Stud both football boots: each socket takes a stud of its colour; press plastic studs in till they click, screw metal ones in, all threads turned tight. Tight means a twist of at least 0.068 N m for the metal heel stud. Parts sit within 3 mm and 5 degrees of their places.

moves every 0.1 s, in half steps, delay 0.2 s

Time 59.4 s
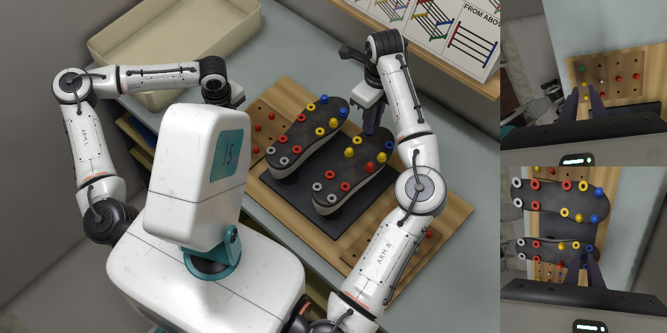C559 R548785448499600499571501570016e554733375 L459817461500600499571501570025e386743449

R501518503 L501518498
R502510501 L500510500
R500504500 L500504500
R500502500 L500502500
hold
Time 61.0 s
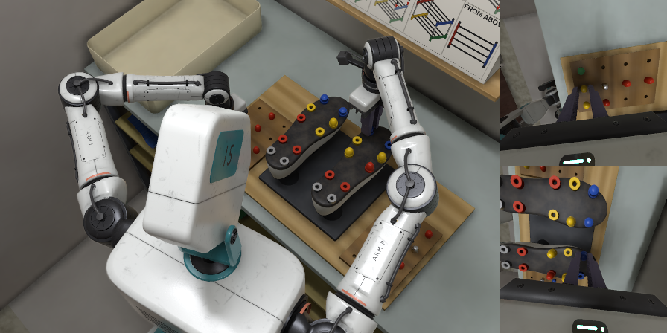C559 R548793450500600500571500570016e554736376 L459828461500600500571500571025e386747450

R500524500 L502506501
R500528500 L501506503
R500532500 L501506503
R502534501 Le504494500
hold
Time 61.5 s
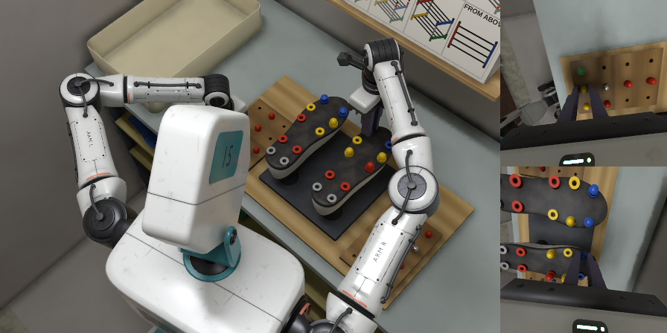C559 R548794450500600501571499570016e555736375 L459829460500600500571500571025e386747450

R502528501
R500520500
R500514500 L502502501
R500506500
R500502500
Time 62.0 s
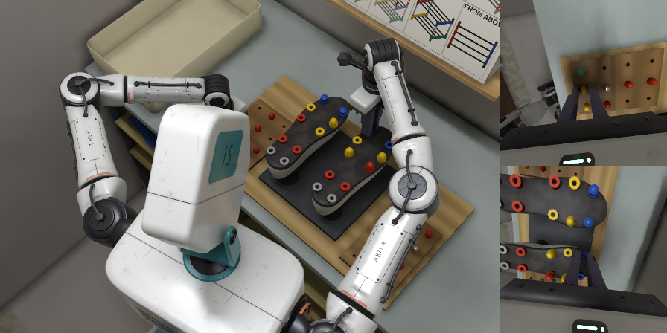C559 R548794450500600501571499570016e555736375 L459830460500600500571500571025e387747450

R500498500
R500496500
R500492500
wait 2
R500492500500500500510 L500500500500500500475
R500492500500500500509
hold
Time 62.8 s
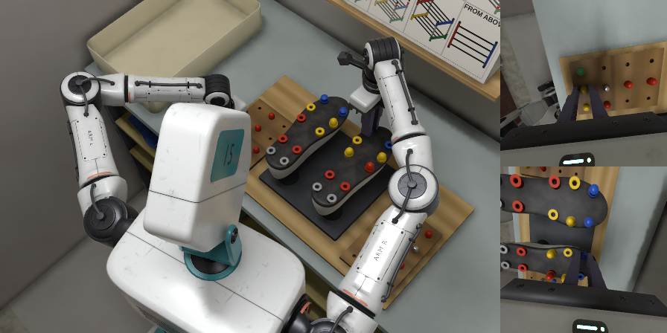C559 R548794450500600500571500570016e555736376 L459830461500600500571500571025e387746450

L498500499
R500496500
hold
R500500500 L500496500
R498490499 L500488500
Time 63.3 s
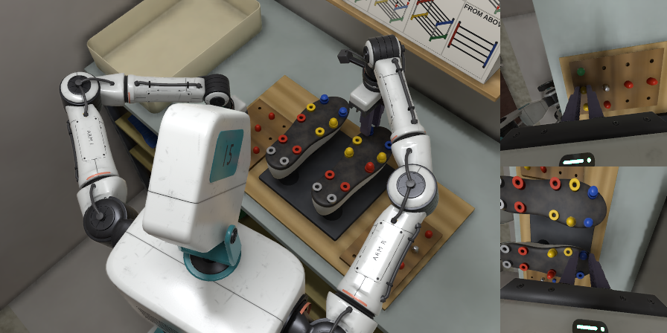C559 R548793450500600500571500570025e554736376 L459830461500600500571500571015e387746450

R499478497 L500476500
R501466494 L500464500
R506462478 L500448500
R512468456 L500434500
R519482432e564478438 L503422499
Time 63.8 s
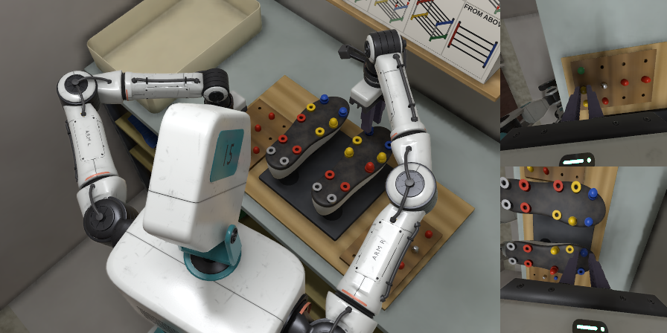C559 R548786448500600500571500570025e555733374 L459822461500600500571500570015e386744449

R522492418 L504414500
R526500408 L511406502e513458494
R525500406 L521404503e526452495
R526502404 L538410506
R526504404 L557424510
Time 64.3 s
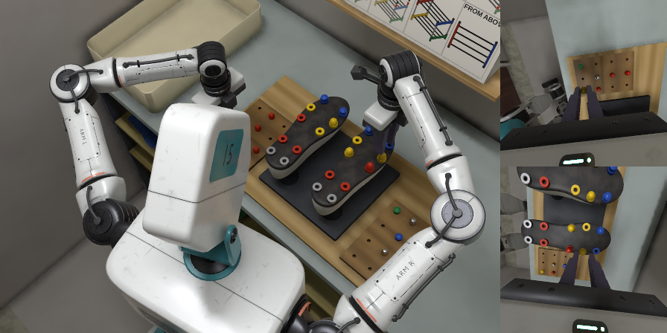C559 R554784426500600501571499570025e573729354 L462798461500600500571500571015e388734447

R527516407 L575442514
R526532411e538516416 L590464516
R523552421 L598482515
R517570436 L601494517
R512582456 L598500518e601496490
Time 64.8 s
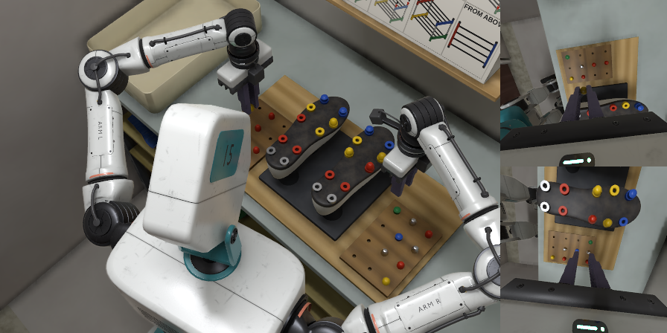C559 R561790402500600501571499570025e585734331 L482784464499600499571502570015e411727448

R508588475 L594504518e601498482
R504584486 L588504516
R501576494 L577506515
R500562500 L562510513503500499500
R500552500 L547520511
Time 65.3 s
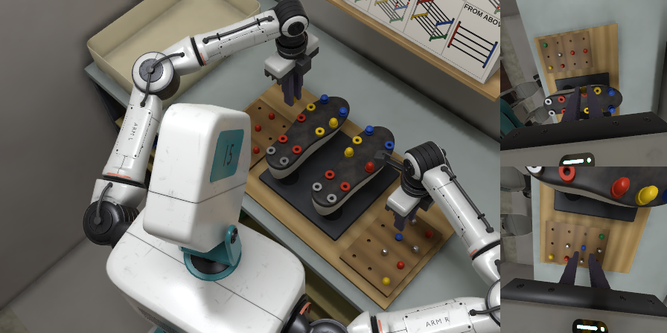C559 R563812395500600500571500570025e589744324 L507784468499600499571502570015e438729443

R500540500 L530524508
R500528500 L513524505
R500518500 L503518502
R500510500 L500512500
R500506500 L500506500
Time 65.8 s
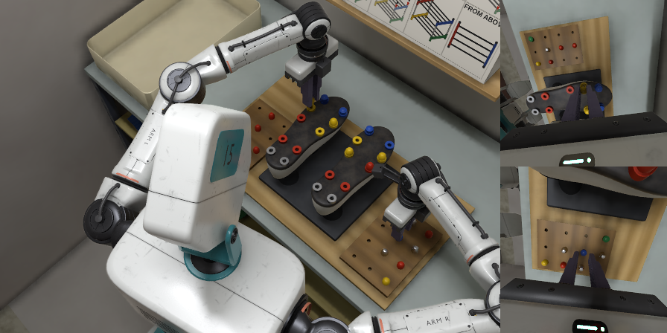C559 R563822395500600500571500570025e589748325 L514789470499600500571501570015e446733441

hold
hold
hold
R500502500 L500504500
R500506500 L500510500
R500510500e499496502 L500512500
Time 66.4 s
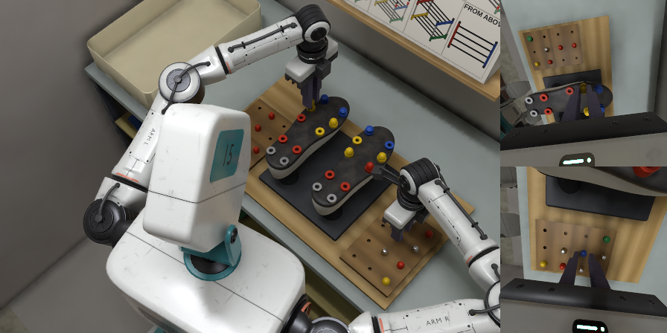C559 R563823395500600500571500570025e589748325 L514790470500600500571500570015e446733441

R500514500 L500512500
R499516502 L500512500
R500516500 L500512500
R500514500 L500512500
R500512500 L500512500
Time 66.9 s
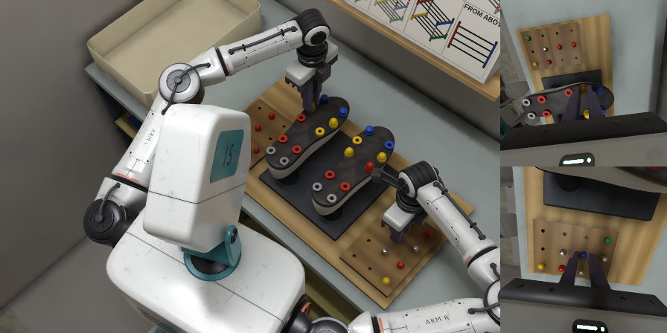C559 R563827395500600500571500570025e589749325 L514793470499600500571501570015e445735442

R500510500 L500518500
R502506501 L500524500
R502504501 L500530500
R501504503 L498534499
R501504503 L498536499
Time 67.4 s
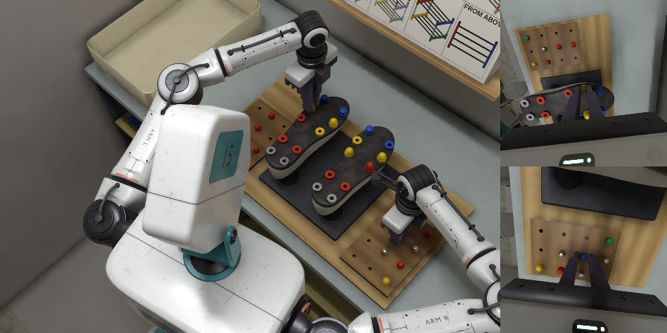C559 R563829394500600500571500570025e589750325 L514794470500600501571499570015e445735442

hold
L498528499e502504501
L498520499
L498514499
L498506499
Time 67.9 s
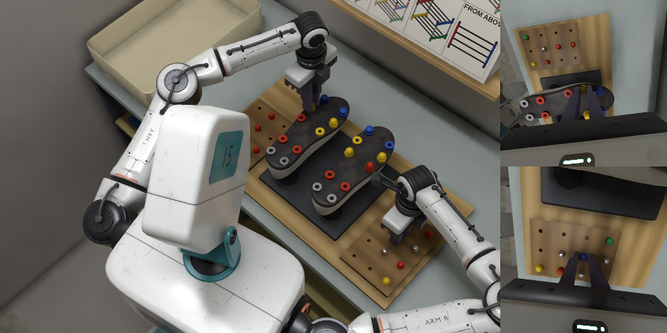C559 R563829395500600500571500570025e589750325 L514794470501600501571499571016e444734442

L498502499
L498498499
L498496499
L498492499
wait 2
R498500499501500498475 L498492499500500500510
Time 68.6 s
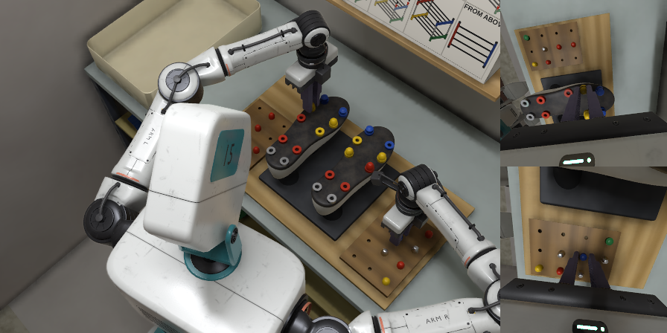C559 R563830395500600500571500570025e589750325 L514794470500600500571500570016e445734442

L498492499500500500509
R500500500500500500500
hold
hold
R500502500
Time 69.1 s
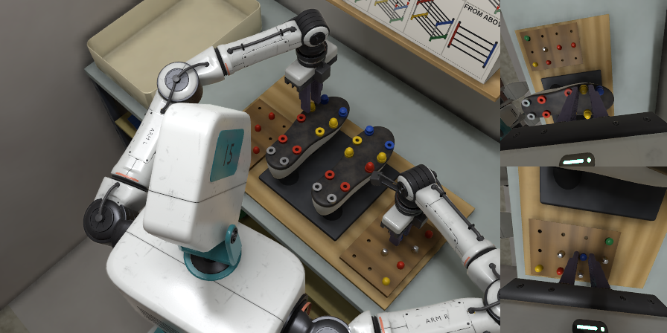C559 R563829395500600500571500570016e589750325 L514792470500600500571500570026e445733442

R500498500 L500500500
R501490498 L500490500
R500476500 L498476499
R500462500 L495464497
R500448500 L477462491
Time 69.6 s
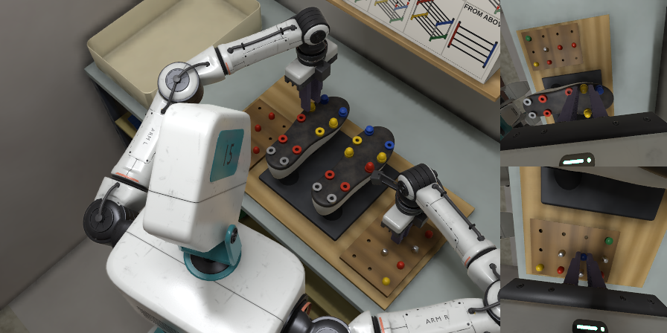C559 R563827395500600500571500570015e589749325 L514790470500600500571500570025e445733441

R500436500 L455470483
R497422501 L431484476e414474524
R499412502e493462500 L416494469
R499406509e490458508 L407500464
R499404522e486456524 L404502462
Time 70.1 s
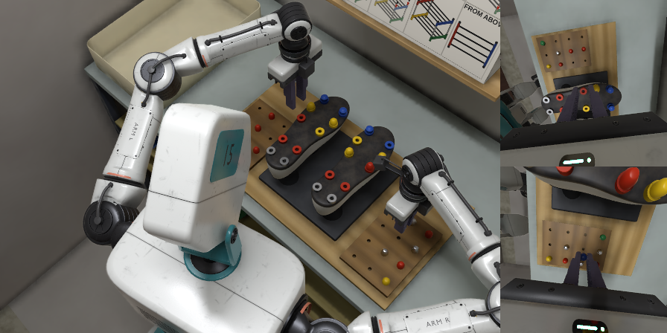C559 R563808395500600500571500570015e588742324 L500784465500600501571500570025e428727446

R496412539 L405512465
R493422559 L408526467
R492442577 L418546470
R491464590 L432568474
R492482597 L451584481e451534504
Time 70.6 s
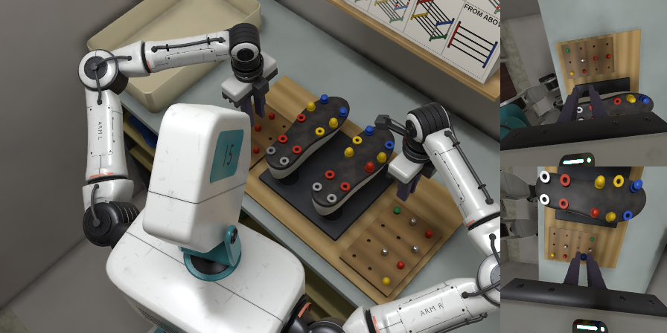C559 R561786407500600500571501570015e583732337 L475789455500600501571499570025e401729448

R493494595 L469590489e469532505
R494502589 L482586494e484534507
R496506579 L492578498e498532508
R495512564 L498566499e503526506
R498520547 L500554500e501520505
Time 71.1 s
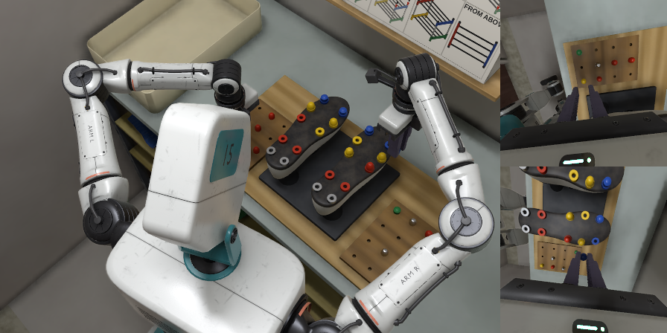C559 R559783432500600499571501570015e570731359 L467812452500600500571500570025e393738450

R501524531 L501542498
R501524514 L500530500
R500520504 L502520501
R500512500 L500510500
R500506500 L500506500
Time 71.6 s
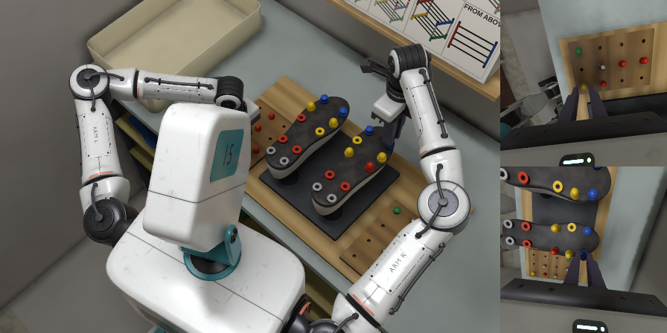C559 R559789439500600500571500570015e566734365 L467822452500600500571500570025e394742451

hold
hold
hold
R500504500 L500502500
R500510500 L500506500
R501512498 L500510500
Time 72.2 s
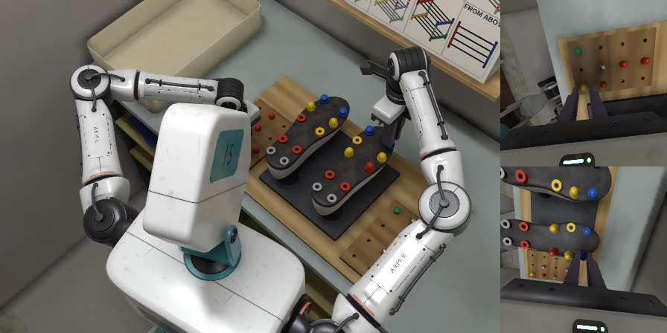C559 R559790439500600500571500570015e566734365 L467823452500600500571500570025e394743451

R500512500 L500514500
R500512500 L500516500
R500510500 L500516500
R500512500 L500514500
R500514500 L500512500
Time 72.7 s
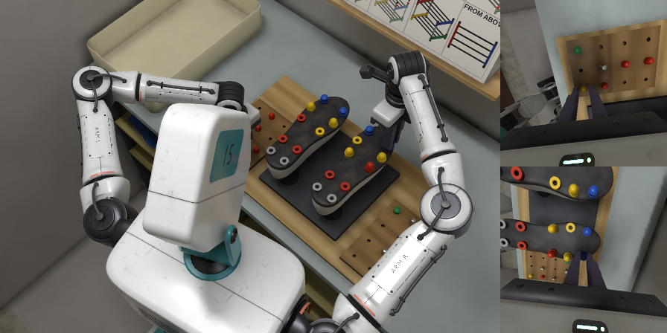C559 R559793439500600500571500570015e567736365 L467827452500600500571500570025e394744451

R500518500 L500508500
R500524500 L502506501
R500530500 L502506501
R500534500
R501536498 L502504501
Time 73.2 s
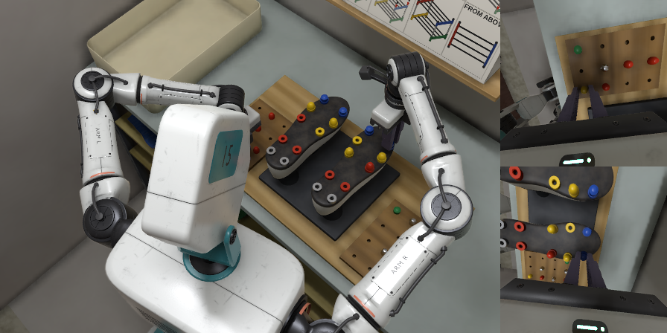C559 R559793439501600501571499570015e567736365 L467829452500600500571500570025e394745452

hold
R503528499e500502500
R503520499e499502502
R501514498e500502500 L501500503
R501508498
